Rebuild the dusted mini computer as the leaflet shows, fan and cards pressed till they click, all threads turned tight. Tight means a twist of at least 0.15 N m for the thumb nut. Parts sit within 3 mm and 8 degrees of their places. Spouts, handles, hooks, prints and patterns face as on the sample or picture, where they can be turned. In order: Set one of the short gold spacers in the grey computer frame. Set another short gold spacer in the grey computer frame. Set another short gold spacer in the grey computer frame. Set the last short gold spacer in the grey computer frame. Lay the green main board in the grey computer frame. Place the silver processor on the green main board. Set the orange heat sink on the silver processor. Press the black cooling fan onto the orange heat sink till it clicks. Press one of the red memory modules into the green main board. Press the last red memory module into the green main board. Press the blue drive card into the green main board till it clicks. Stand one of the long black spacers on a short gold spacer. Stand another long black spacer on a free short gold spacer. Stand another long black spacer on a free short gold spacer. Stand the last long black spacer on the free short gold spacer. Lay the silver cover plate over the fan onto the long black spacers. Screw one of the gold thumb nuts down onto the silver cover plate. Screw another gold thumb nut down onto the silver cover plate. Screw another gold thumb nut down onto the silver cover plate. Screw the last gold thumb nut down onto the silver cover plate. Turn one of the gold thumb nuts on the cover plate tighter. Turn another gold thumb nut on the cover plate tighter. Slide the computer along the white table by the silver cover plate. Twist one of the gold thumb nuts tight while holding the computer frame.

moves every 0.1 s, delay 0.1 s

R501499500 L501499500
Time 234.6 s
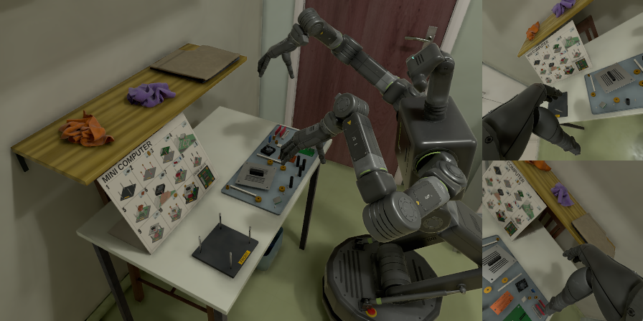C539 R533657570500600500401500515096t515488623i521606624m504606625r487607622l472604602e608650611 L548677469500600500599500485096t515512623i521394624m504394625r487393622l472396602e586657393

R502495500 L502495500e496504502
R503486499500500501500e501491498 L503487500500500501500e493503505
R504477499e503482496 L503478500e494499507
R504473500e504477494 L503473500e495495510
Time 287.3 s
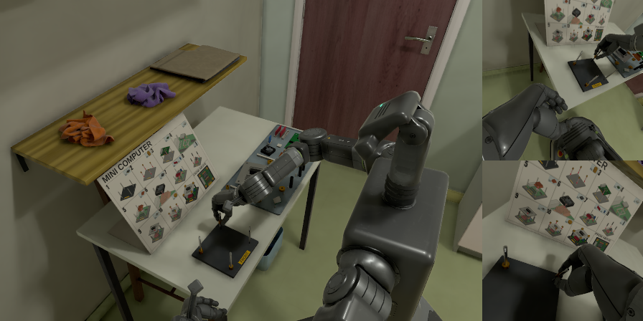C539 R483734457487599491425496566001t515536625i516559626m507545565r489542557l478541552e563690503 L485723374569562537568463436019t515471624i521436625m504436625r488435622l473433609e509665276

R501512500500499500500t500505499i501494498
R501505501t500502499i500498499
Rt500499500i500501500
Rt500499500i500502500
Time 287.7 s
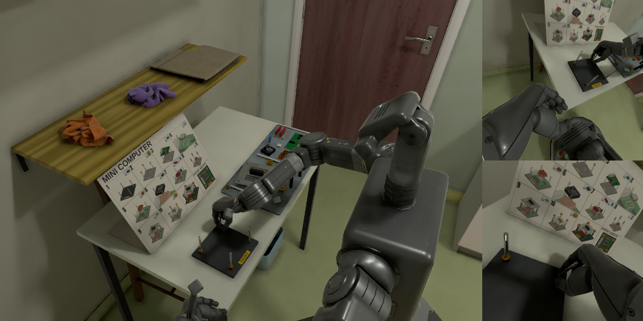C539 R483740457487599491425496566002t515535625i516559625m507545565r489542557l478541552e564693502 L485723374569562537568463436019t515471624i521436625m504436625r488435622l473433609e509665276

Rt500498500i500502500
R501500500t500497500i500502500
Rt500494500i500504500m500500501r500499501l500499501
Ri500503500m500498504r500500502l501498503
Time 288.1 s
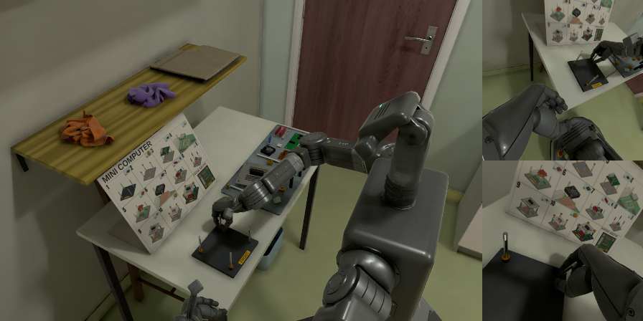C539 R483740457487599491425496566006t515533624i516562626m507545565r490542557l478541552e564693502 L485723374569562537568463436019t515471624i521436625m504436625r488435622l473433609e509665276

Rt499494500m500499503r500499506l500499503
Ri499500500l501498503
Rm500499504r500500504l501499504
Rr500500502l501500504
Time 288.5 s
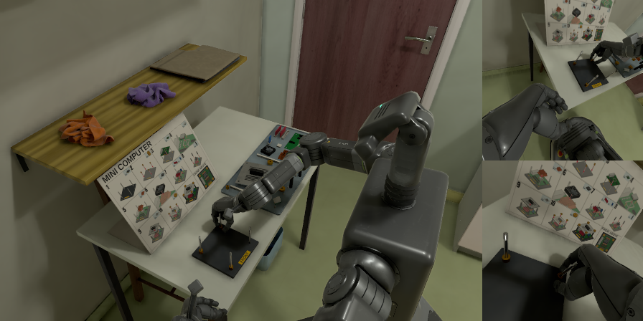C539 R483740457487599491425496566010t515529624i515564626m507544568r490541563l478539556e564693502 L485723374569562537568463436019t515471624i521436625m504436625r488435622l473433609e509665276

Rr500500502
Rt500498501m499500502l500500502
Rr500499501
R501498501m500501502r500499501
R501491501
R500481501
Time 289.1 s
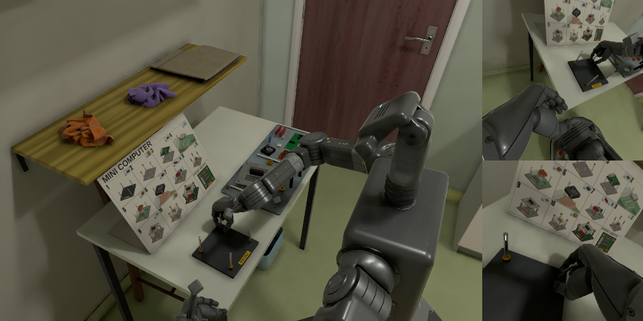C539 R483740457487599491425496566010t515528624i515564626m506542573r490540566l479539560e564693503 L485723374569562537568463436019t515471624i521436625m504436625r488435622l473433609e509665276

R500469500t500502500
R501462501500501501500e494482503
R502466506500505501500e495482503
R502474514500510500500t500500499i500501500
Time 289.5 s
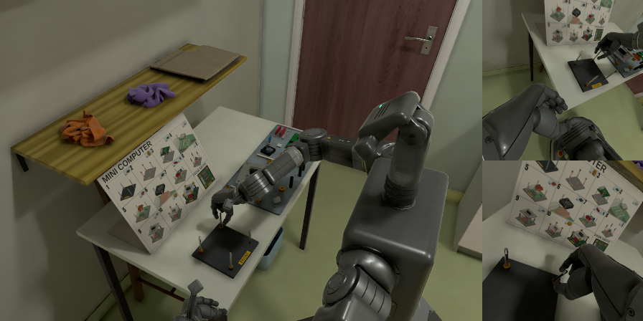C539 R483726457486599491426496567010t515529625i515564626m507543574r490540566l479539560e562686504 L485723374569562537568463436019t515471624i521436625m504436625r488435622l473433609e509664276

R503483523499517499500
R504491532499523500500t500499500
R504497536499527500500
R504502537499528500500
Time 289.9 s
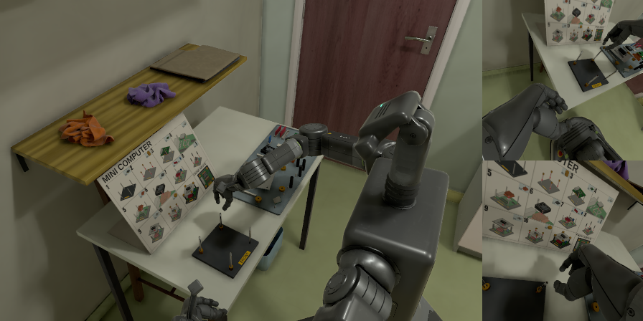C539 R484720466485599493443497582010t515529624i515565626m507543574r490540566l479539560e562684505 L485723374569562537568463436019t515471624i521436625m504436625r488435622l473433609e509665276

R504504536499528500500e497501498
R504505536500528499500
R504504536500527499500
R504505536499528500500
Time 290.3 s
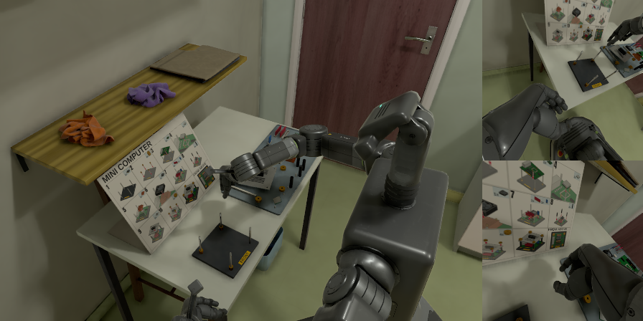C539 R486722484484599499486498599011t515528624i515565626m507543574r490540566l479539560e561686504 L485723374569562537568463436019t515471624i521436625m504436625r488435622l473433609e509665276

R504506536499528500500e496494499
R504508536500527500500e494485501
R503511536500527500500e493485500
R503516532499525500500e492490497
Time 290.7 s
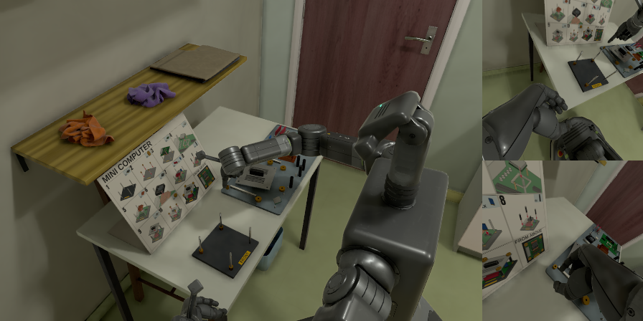C539 R487726500485599505527499596011t515528624i515565626m507543574r490540566l479539560e559682503 L485723374569562537568463436019t515471624i521436625m504436625r488435622l473433609e509665276

R503519523500518500500e494498496
R502521513500509500500e497506496
R502517504500503500500e499508496
R501510501e500505498
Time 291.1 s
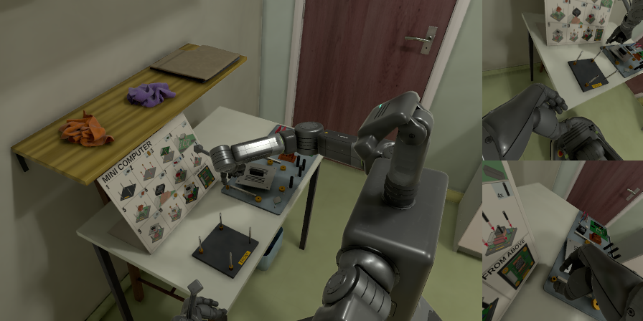C539 R488735509487599507548500588011t515528624i515565626m507543574r490540566l479539560e558683502 L485723374569562537568463436019t515471624i521436625m504436625r488435622l473433609e509665276

hold
hold
hold
hold
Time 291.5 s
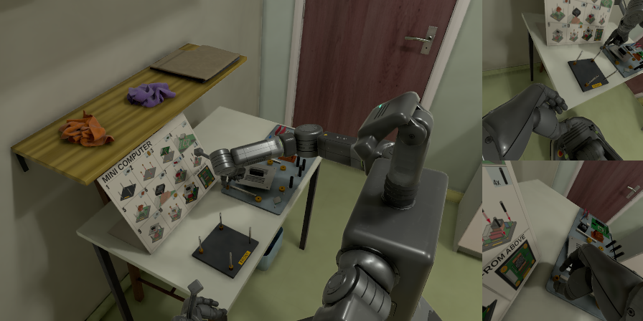C539 R487736508486599508548500588011t515528624i515565626m507543574r490540566l479539560e558683502 L485723374569562537568463436019t515471624i521436625m504436625r488435622l473433609e509665276

R502505500
R502511500
R501513500
R501511500
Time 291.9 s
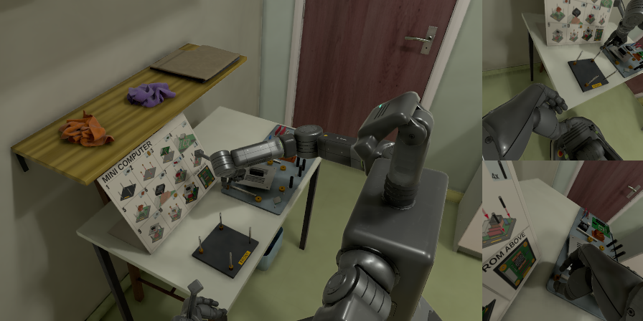C539 R488739508486599508548500588011t515528624i515565626m507543574r490540566l479539560e558685501 L485723374569562537568463436019t515471624i521436625m504436625r488435622l473433609e509665276

R501506500
hold
hold
Rt500503500i500496500
Rt500505500i500494500
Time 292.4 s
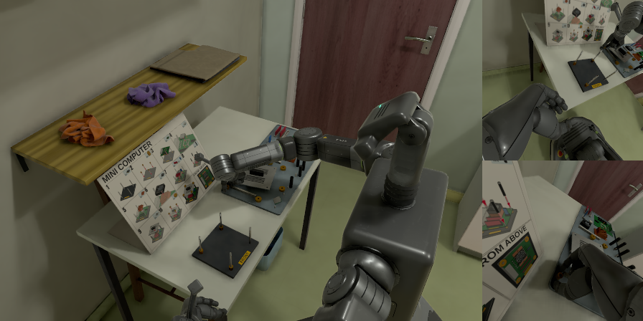C539 R487742508486599508548500588011t515528624i515565626m507543574r490540566l479539560e558686501 L485723374569562537568463436019t515471624i521436625m504436625r488435622l473433609e509665276

Rt500505500
Rt500505500i501494500
Rt500505500i501494500
Rt500501500i500496500
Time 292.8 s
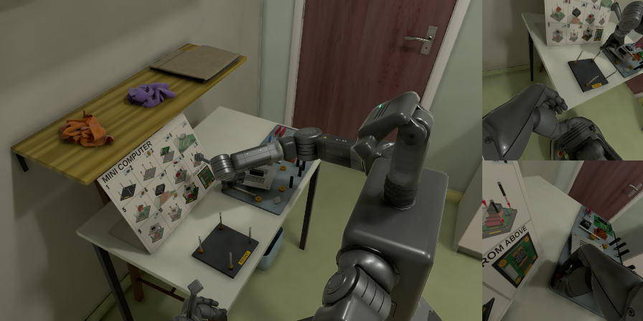C539 R487742508486599508548500588002t515534625i516559626m507543574r490540566l479539560e558686501 L485723374569562537568463436019t515471624i521436625m504436625r488435622l473433609e509665276

Rt501505498i501495498r500500499l500500499
Rt501508497i501492496m500500497r500500497l501500497
R502498500i501493497
R502492500t500509498i501491498m500500497r500500497l501501497
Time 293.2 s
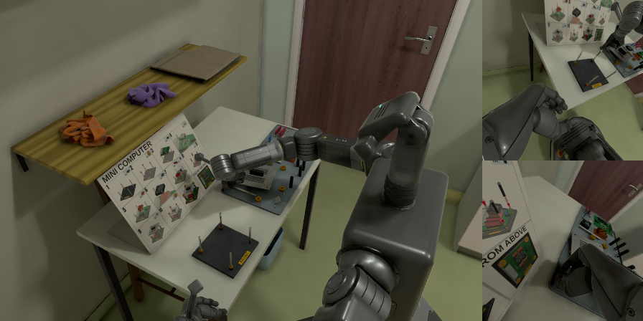C539 R488742508486599508548500588001t515534624i516557626m507543573r490540565l478539559e558686501 L485723374569562537568463436019t515471624i521436625m504436625r488435622l473433609e509665276

R501485500m500500497r500500497l501500497
R501482500m500500497l500500498
R501484500t501508498m500500497r500500497l500500498
R501491501
